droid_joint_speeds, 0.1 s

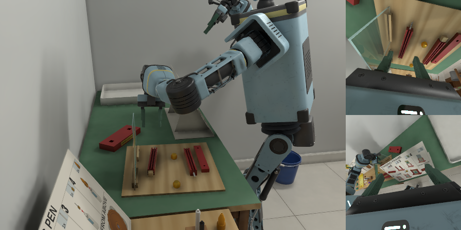R joints 76 64 -25 131 -77 81 43, 375 -210 466, 39 63 -68, 48 -76 -43, 110. L joints 58 60 -56 112 60 -114 162, 370 407 148, -17 36 -92, -88 -48 -2, 54. Torso joints 496. Base. Camera -233 1371 652, 43 -82 -38, -89 -46 -1

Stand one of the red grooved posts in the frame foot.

[0.02, 0.00, 0.01, 0.00, 0.01, 0.01, 0.00, 0.00, 0.64, -0.34, -1.25, -0.44, -0.03, 0.00, 0.30, 0.51, -0.004, 0.000, 0.000, 0.00]
